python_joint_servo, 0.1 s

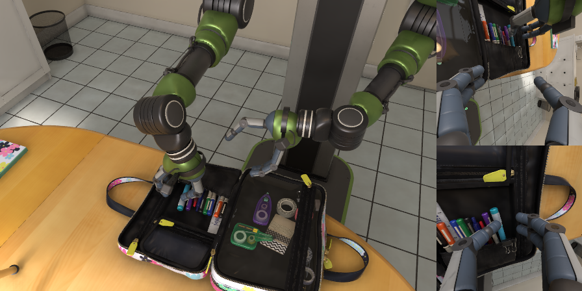R joints 0 21 64 25 -86 84, 586 -210 54, 2 -27 -96, 8 -96 27, 25, tips 0 -23 146, 12 19 146, -12 19 146. L joints -19 -5 83 91 -62 58, 460 -92 111, 34 -67 -66, -17 -73 66, 85, tips 0 52 146, 12 -50 147, -12 -50 147. Torso joints 705. Camera 991 77 715, -63 -28 -72, -40 92 0
right.servo_j([-0.003, 0.363, 1.109, 0.428, -1.509, 1.459])
right.gripper.move(0.025)
right.move_thumb(0.000, -0.023, 0.146)
right.move_index(0.012, 0.019, 0.146)
right.move_middle(-0.012, 0.019, 0.146)
left.servo_j([-0.339, -0.082, 1.443, 1.593, -1.075, 1.005])
left.gripper.move(0.085)
left.move_thumb(0.000, 0.052, 0.146)
left.move_index(0.012, -0.050, 0.147)
left.move_middle(-0.012, -0.050, 0.147)
torso.move(0.705)

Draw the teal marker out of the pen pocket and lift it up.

right.servo_j([0.003, 0.362, 1.103, 0.422, -1.507, 1.454])
right.gripper.move(0.026)
right.move_thumb(0.000, -0.024, 0.147)
right.move_index(0.012, 0.020, 0.146)
left.move_middle(-0.012, -0.051, 0.147)
